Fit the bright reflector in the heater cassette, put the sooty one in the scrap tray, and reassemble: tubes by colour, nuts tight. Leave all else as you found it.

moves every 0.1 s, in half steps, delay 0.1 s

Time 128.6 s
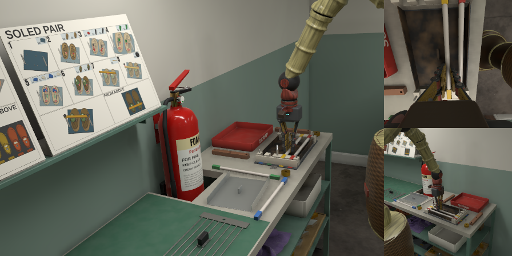C519 R587652605500600500585500448011e632494569

hold
R502482500
R502468500
R500458498
R502456498
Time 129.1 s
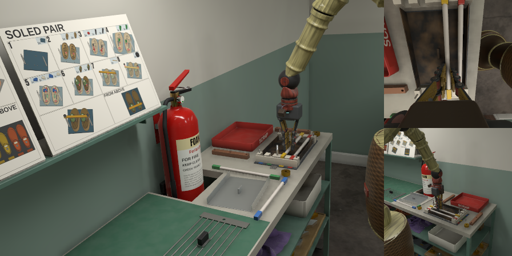C519 R587649605500600500585500448011e634493568

R502456498
R500454498500498500500
R489446496500492500500
R475436494500482500500
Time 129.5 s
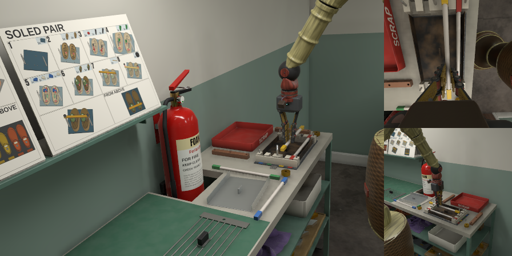C519 R587641605500600500586500448011e638488565

R454450489500462500500
R437472483500444500500
R429496482500436498500
R429506484500434500500
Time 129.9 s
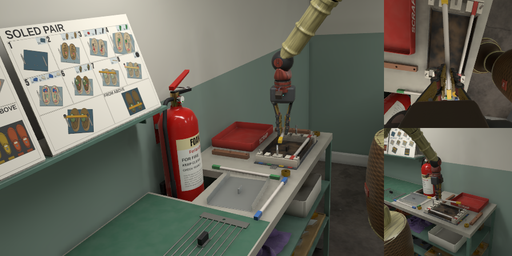C519 R578631603500600500596500471011e637486561

R435514485500432502500
R439516485500432502500
R439518485500432502500
R437522485500434502500
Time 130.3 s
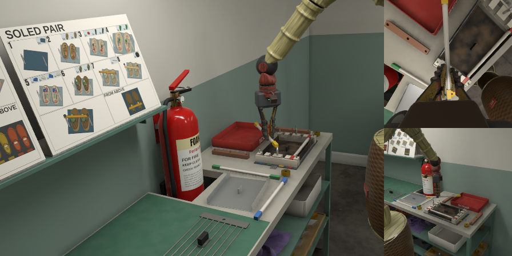C519 R564634600501600500598499519011e628491562

R437528485500434502500
R435532485502434500500
R431544484502434500500
R431554484500438502500
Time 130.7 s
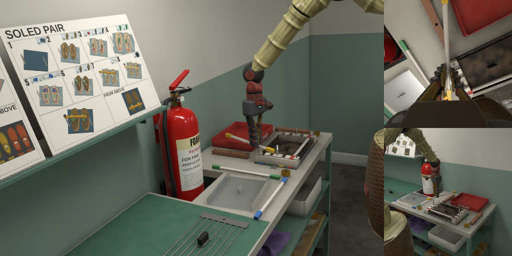C519 R550641597501600500578499562011e618498563

R448562487500454502500
R467560493500474502500
R487548496500490502500
R500530498
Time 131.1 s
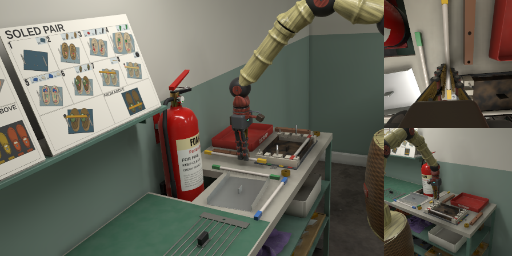C519 R539653595502600500553499585011e606509564

R504512499
R504502499500500502500
hold
hold
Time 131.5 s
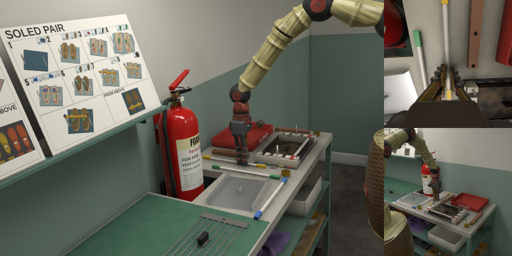C519 R538657594501600500552500585011e604511565

R502498500
hold
hold
hold
R502496500
hold
hold
hold
R502496500500500500510
R502496500500500500507
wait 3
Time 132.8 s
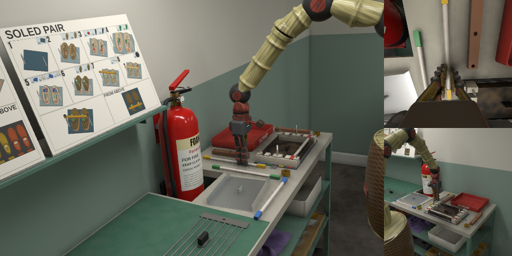C519 R538657594501600500552500585012e605511565

hold
hold
hold
R502482500
R504464499
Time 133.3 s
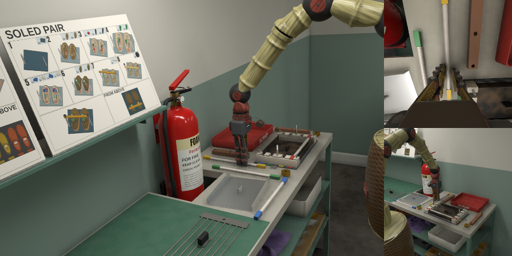C519 R538657594501600500552500585018e605511565

R512440502502506500500
R527430506502514500500
R559430518506536497500
R589444527507560493500
